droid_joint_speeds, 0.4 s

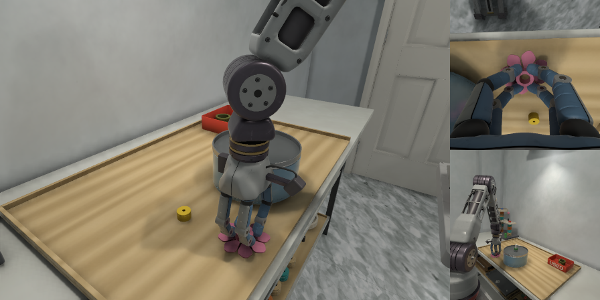R joints -40 35 115 0 30 -50, 681 319 29, -1 0 -100, 0 100 0, 6, tips 19 -11 146, 18 11 147, -18 11 146, -18 -11 146. Torso joints 361. Base. Camera 509 640 362, 50 -75 -44, -83 -56 1

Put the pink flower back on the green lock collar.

[0.01, -0.25, -0.04, 0.00, 0.29, 0.00, 1.00, 0.000, 0.000, 0.000, 0.000, 0.000, 0.000, 0.000, 0.000, 0.000, 0.000, 0.000, 0.000, 0.000, 0.000, 0.000, 0.000]
